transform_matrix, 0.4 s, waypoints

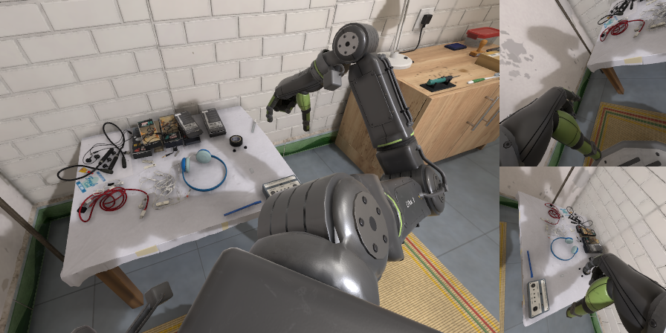R 171 -589 231, 1 -5 -100, 100 2 1, 54, tips 15 -1 126, 15 93 125, 6 44 74, -10 40 66, -22 39 60. L 290 -46 72, 0 0 -100, -100 0 0, 72, tips 15 12 123, 15 -106 124, 6 -44 74, -10 -40 66, -21 -39 60. Camera 51 -76 585, 28 -65 -70, -92 -40 0
right matrix: -0.022 1.000 0.007 0.171 0.999 0.022 -0.050 -0.589 -0.050 0.006 -0.999 0.231; gripper: 0.054; thumb: 0.015 -0.001 0.126; index: 0.015 0.093 0.125; middle: 0.006 0.044 0.074; ring: -0.010 0.040 0.066; little: -0.022 0.039 0.060
left matrix: 0.000 -1.000 0.002 0.290 -1.000 0.000 0.002 -0.046 -0.002 -0.002 -1.000 0.072; gripper: 0.072; thumb: 0.015 0.012 0.123; index: 0.015 -0.106 0.124; middle: 0.006 -0.044 0.074; ring: -0.010 -0.040 0.066; little: -0.021 -0.039 0.060

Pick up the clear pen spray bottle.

right matrix: -0.090 0.995 0.046 0.226 0.968 0.098 -0.231 -0.663 -0.235 0.024 -0.972 0.192; gripper: 0.034; thumb: 0.015 0.012 0.113; index: 0.017 0.073 0.108; middle: 0.006 0.043 0.075; little: -0.021 0.039 0.060
left matrix: 0.000 -1.000 0.001 0.290 -1.000 0.000 0.001 -0.046 -0.001 -0.001 -1.000 0.072; middle: 0.006 -0.044 0.075
